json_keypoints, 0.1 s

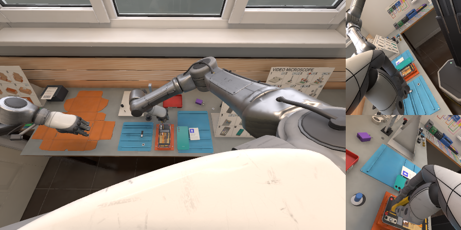R 505 -71 114, -1 2 -100, -45 -89 -1, 5, tips 16 38 134, 26 58 135, 8 59 135, -11 38 70. L 451 300 273, -6 -16 -98, 31 94 -17, 0, tips 23 -48 87, 19 -52 135, 6 -47 80, -11 -44 71. Base. Head -18 60. Camera 119 -18 829, 47 -16 -87, -31 -95 0
{"right": {"points": [506.0, -73.4, 234.0, 510.5, -60.4, 114.1, 499.5, -82.4, 113.8], "thumb": [16.5, 37.7, 133.7], "index": [25.8, 58.0, 134.9], "middle": [7.6, 59.1, 135.3], "ring": [-10.8, 37.9, 70.3]}, "left": {"points": [457.9, 319.5, 391.0, 454.2, 309.1, 271.1, 448.0, 290.4, 274.6], "thumb": [22.5, -47.8, 86.5], "index": [18.8, -52.2, 134.7], "middle": [6.2, -46.7, 79.9], "ring": [-10.7, -43.5, 71.1]}, "base": [0.0, 0.0, 0.000], "head": [-0.315, 1.046]}

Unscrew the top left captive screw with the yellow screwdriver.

{"right": {"points": [505.4, -72.9, 233.1, 509.4, -62.0, 113.3, 500.5, -79.9, 113.0], "thumb": [19.6, 55.1, 127.6], "index": [23.6, 49.7, 131.6], "middle": [6.3, 47.9, 129.9]}, "left": {"points": [458.2, 319.6, 390.8, 454.5, 309.2, 270.9, 448.3, 290.5, 274.4], "thumb": [23.0, -47.8, 86.6], "index": [18.2, -52.3, 134.8], "middle": [6.2, -46.7, 79.8], "ring": [-10.6, -43.5, 71.0]}, "head": [-0.313, 1.046]}
